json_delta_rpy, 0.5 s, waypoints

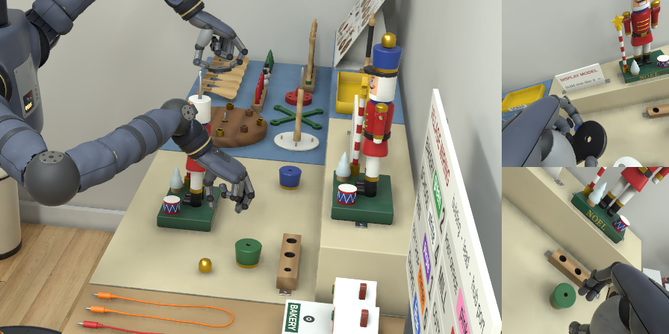R 583 -191 142, 0 0 -100, 100 3 0, 37, tips 16 21 125, 24 73 126, 7 73 125, -10 40 66, -21 39 60. L 540 68 346, 6 -23 -97, -96 -27 0, 30, tips 16 -16 108, 16 -77 108, 6 -45 63, -10 -43 56, -22 -42 51. Base. Camera 668 -1728 953, -2 90 -42, 100 5 5

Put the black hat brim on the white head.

{"right": {"position": {"x": 0.2, "y": -0.2, "z": 0.1}, "thumb": {"thumb_x": 0.0, "thumb_y": 0.1, "thumb_z": 0.0}, "index": {"index_x": 0.0, "index_y": 0.1, "index_z": 0.0}, "middle": {"middle_x": 0.0, "middle_y": 0.1, "middle_z": 0.0}, "ring": {"ring_x": -0.1, "ring_y": -0.1, "ring_z": 0.0}, "little": {"little_x": 0.3, "little_y": 0.0, "little_z": 0.0}}, "left": {"position": {"x": -22.6, "y": -17.0, "z": 29.1}, "rotation": {"roll": 0.0, "pitch": 0.0, "yaw": 34.5}, "grip": 0.16, "thumb": {"thumb_x": 0.5, "thumb_y": -6.8, "thumb_z": -1.2}, "index": {"index_x": 0.9, "index_y": 6.1, "index_z": -1.5}, "middle": {"middle_x": 0.0, "middle_y": 0.0, "middle_z": 0.8}, "ring": {"ring_x": -0.2, "ring_y": -0.2, "ring_z": -0.2}, "little": {"little_x": 0.4, "little_y": 0.0, "little_z": -0.1}}}
